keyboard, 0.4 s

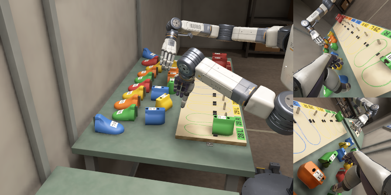R 102 476 1324, -28 96 0, 0 -1 -100, 86, tips 15 -4 124, 21 97 125, 4 97 125, -13 97 122, -27 95 107. L 137 471 906, -18 98 4, -19 0 -98, 64, tips 15 -7 124, 21 -87 126, 4 -87 126, -13 -87 122, -28 -90 109. Base. Camera 585, -1 45 89, 100 2 0

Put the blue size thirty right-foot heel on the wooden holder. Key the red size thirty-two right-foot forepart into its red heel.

R> a83 f8 s26 i1 e9 j8 L> a72 f8 w30 q4 j6 little 0 1 0
